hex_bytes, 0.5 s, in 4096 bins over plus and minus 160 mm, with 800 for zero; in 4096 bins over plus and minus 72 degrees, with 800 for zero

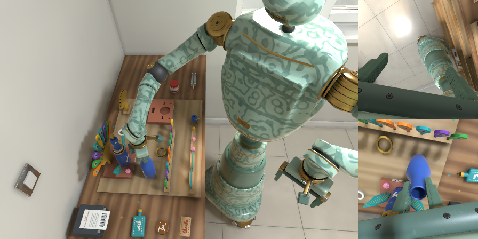R -201 930 498, 0 100 1, 32 1 -95, 27. L 321 740 269, 0 100 0, -70 0 71, 110. Base. Camera 1126, -4 80 60, 100 5 0

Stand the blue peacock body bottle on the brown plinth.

94B59E698800804B1DCFF800800800800800800000800800800
